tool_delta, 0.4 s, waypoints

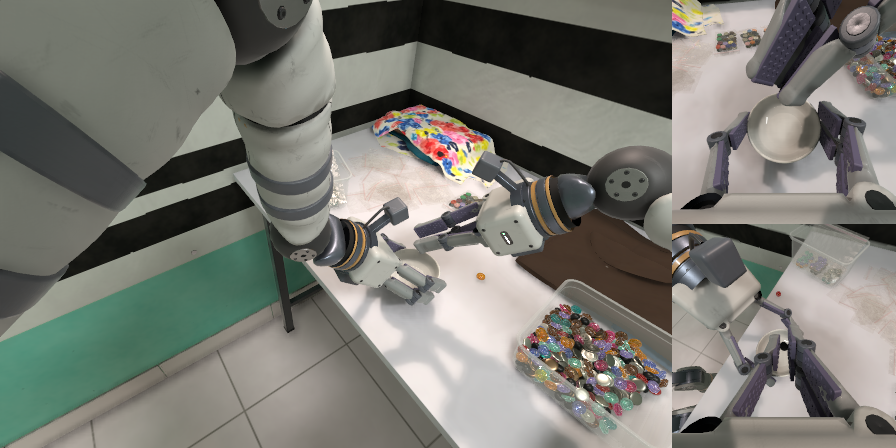R 135 343 343, -62 69 37, 51 0 86, 9. L 122 408 345, 70 65 30, 40 0 -92, 82. Camera 466, 0 67 74, 100 0 0

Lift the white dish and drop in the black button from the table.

R500500500500500500491 L522504483500500500497
